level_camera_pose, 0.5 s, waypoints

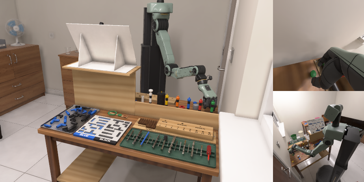R 487 592 1265, -1 100 0, 35 0 -94, 28, tips 20 23 149, 19 89 150, 8 52 89, -14 48 80. Base. Camera 642, 1 35 94, 100 -2 0
R622648566499600500535500406028t500500500i500500500m500500500r500500500 B500500500

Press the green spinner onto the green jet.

R622652566500600500535500406027t500502500
